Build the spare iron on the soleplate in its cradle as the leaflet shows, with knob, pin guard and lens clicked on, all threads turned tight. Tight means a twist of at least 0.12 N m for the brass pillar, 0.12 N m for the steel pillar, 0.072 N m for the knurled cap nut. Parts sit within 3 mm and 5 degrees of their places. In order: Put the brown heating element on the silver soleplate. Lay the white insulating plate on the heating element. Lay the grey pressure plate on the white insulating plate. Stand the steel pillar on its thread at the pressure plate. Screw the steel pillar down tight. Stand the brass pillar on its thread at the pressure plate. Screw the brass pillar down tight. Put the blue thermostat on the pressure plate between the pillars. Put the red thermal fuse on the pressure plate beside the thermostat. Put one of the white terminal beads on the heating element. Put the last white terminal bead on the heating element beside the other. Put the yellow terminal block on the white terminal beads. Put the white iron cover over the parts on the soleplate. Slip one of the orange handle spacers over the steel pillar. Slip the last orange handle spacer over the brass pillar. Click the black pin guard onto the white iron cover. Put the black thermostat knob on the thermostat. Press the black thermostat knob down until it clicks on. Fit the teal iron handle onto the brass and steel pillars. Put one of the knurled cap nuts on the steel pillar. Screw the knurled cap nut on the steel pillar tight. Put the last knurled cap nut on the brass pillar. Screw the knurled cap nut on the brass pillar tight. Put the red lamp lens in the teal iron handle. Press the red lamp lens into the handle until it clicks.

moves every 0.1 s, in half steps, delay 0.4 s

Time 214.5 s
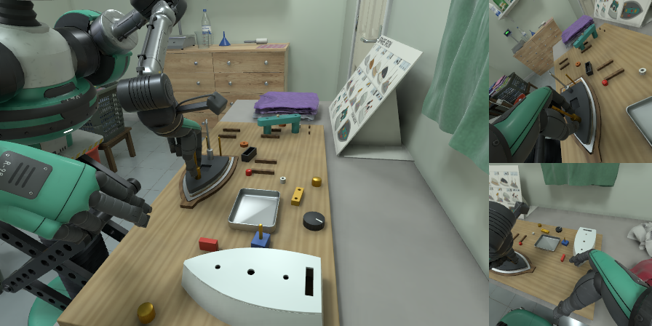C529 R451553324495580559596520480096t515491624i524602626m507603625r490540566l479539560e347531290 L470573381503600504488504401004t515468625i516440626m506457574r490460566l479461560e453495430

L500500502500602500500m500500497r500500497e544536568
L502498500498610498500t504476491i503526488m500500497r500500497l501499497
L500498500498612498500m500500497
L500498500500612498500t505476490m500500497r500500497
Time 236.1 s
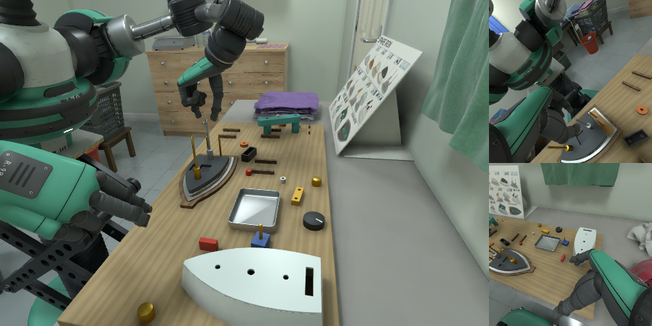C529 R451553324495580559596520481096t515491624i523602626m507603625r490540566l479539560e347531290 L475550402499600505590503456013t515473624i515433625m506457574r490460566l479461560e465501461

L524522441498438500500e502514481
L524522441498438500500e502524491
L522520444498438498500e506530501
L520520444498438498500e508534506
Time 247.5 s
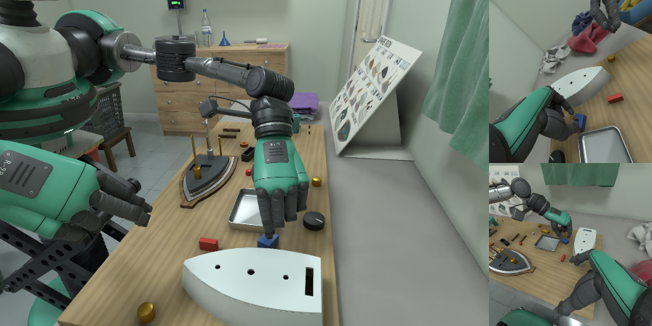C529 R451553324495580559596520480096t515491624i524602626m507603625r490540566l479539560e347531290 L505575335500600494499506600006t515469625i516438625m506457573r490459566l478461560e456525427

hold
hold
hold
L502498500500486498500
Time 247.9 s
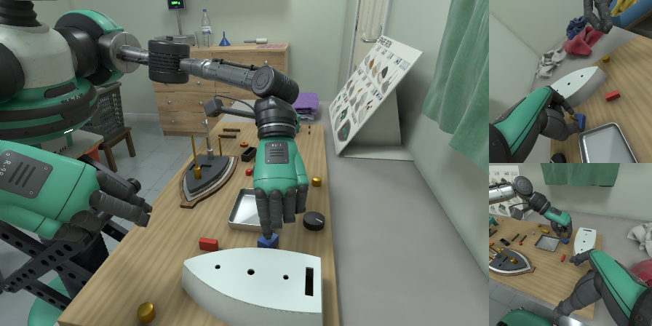C529 R451553324495580559596520481096t515491624i524602626m507603625r490540566l479539560e347531290 L505575335500600494506506600006t515469625i516438625m506457574r490460566l478461560e454525424

L504496499500474498500
L500498502498480500500
hold
hold
hold
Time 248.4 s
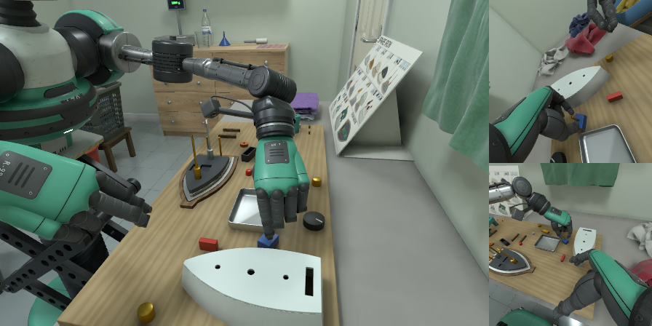C529 R451553324495580560596520481096t515491624i523602626m507603625r490540566l479539560e347531290 L505575335501600494499506600006t515469625i516438625m506457574r490460566l478461560e456526427

L500500500t500497500i500503500
Lt500495500i500505500
Lt500495500
Lt500495500i501505500
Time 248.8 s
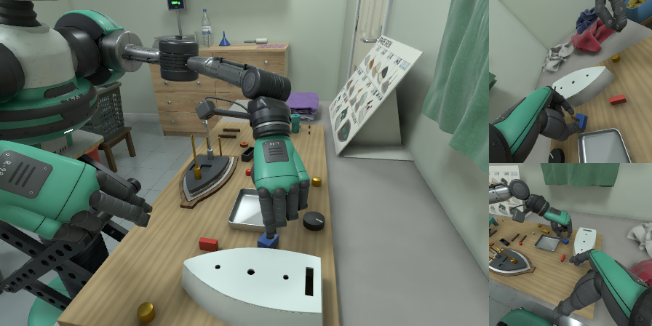C529 R451553324495580560596520481096t515491624i523602626m507603625r490540566l479539560e347531290 L505575335501600494493507600006t515469625i516438625m506457574r490460566l478461560e459526432

Lt500495500i501505500
Lt500495500i501505500
Lt500499500i500503500
Lt501494497i501506497l500500499
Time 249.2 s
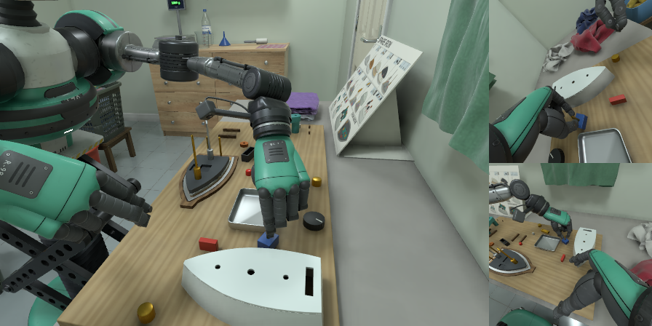C529 R451553324495580559596520481096t515491624i523602626m507603625r490540566l479539560e347531290 L505575335501600494494507600000t515464625i516442626m506457574r490460566l478461560e459526431

Lt501488495i502512495m501500497r500500497l501500497
Lt501485494i502514494
L500498500m500500497r500500497
L500494500m500500497r500500497l501499497e500490498
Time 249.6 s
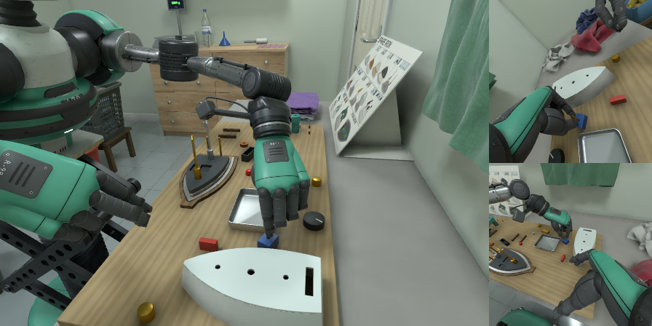C529 R451553324495580559596520481096t515491624i524602626m507603625r490540566l479539560e347531290 L505575335501600493494507600000t515462625i516444626m506457574r490460566l478461560e459526431

L500492500t501491497i501509497m500500497
Lt501495498i501505498m500500497r500500497
Lm500500497r500500497l500500498
Lm500500497r500499498l500499498
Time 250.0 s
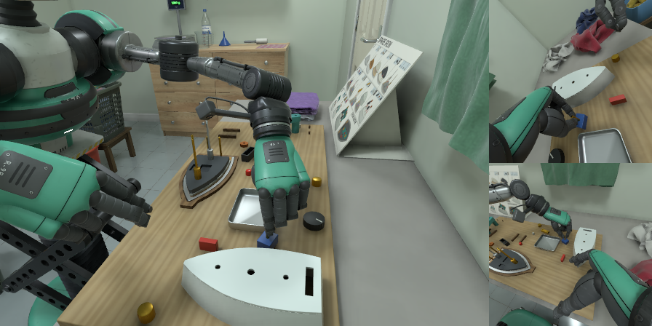C529 R451553324495580559596520481096t515491624i523602626m507603625r490540566l479539560e347531290 L505575335501600494494507600000t515461624i516446625m506457571r490460563l479461557e459526431

Lm500499498
hold
L498494500
L498488500
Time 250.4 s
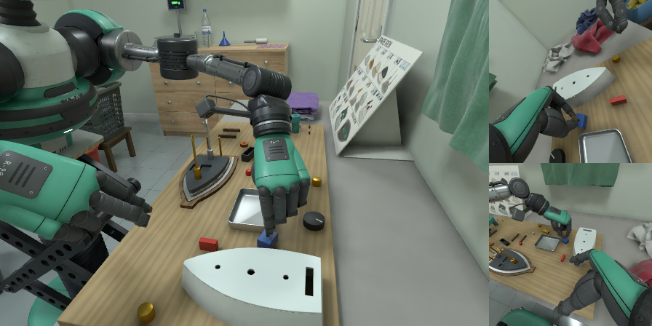C529 R451553324495580559596520481096t515491624i523602626m507603625r490540566l479539560e347531290 L505574335501600494494506600000t515461624i516445625m506456567r490460559l479460554e459524431

L500476502
L499464504500498500500
L492456518500496500500
L479456535500492500500
L466470561500490500500t501493498i501506498r500499499
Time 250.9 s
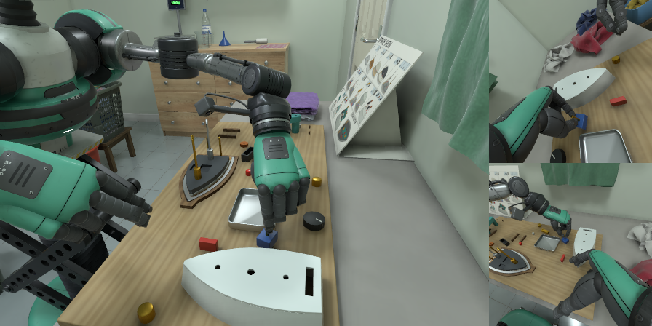C529 R451553324495580559596520481096t515491624i523602626m507603625r490540566l479539560e347531290 L505573335501600494494507600000t515461624i516445625m506456566r490459559l479459553e459524432

L456484579500488500500t501492498i501508497m500500499l500500499e531464618
L450492587500486500500t501491498i501509497m500500498r499499498l500499499
L446494590500484500500t502489497i502511496
L446494590500484502500t502488496i502512496r499499498l500499499
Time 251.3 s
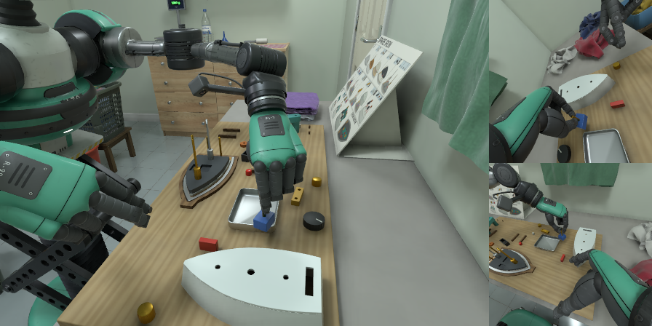C529 R451553324495580560596520481096t515491624i523602626m507603625r490540566l479539560e347531290 L503565339502600494490506599000t515461624i516445625m506456566r490459559l479459553e463519440

L446494590500484502500t502487495i503513495m500500499r500499499
L448494589500484502500i502513495e482470592
L450494587500484500500
L449494585502484500500
